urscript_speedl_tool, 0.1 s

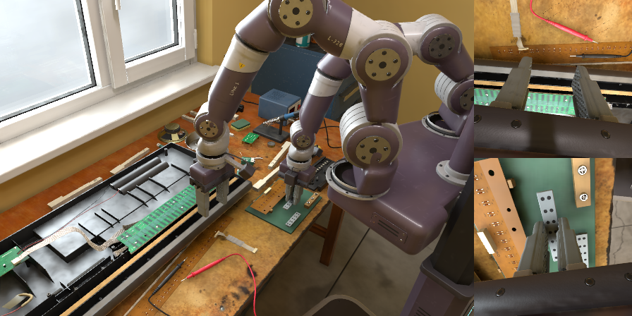R 196 754 885, 0 100 0, 81 0 -59, 15. L -36 605 681, 0 100 0, -67 0 -75, 50. Base. Camera 1553, 2 57 82, 100 -4 0

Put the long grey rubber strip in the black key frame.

speedl(in_tool([0.105, -0.029, -0.049, 0.00, 0.00, 0.04]), a=5) # right
rq_move(223) # right
speedl(in_tool([0.000, 0.000, 0.000, 0.00, 0.00, 0.00]), a=5) # left
rq_move(118) # left
set_base([0.000, 0.000, 0.00])
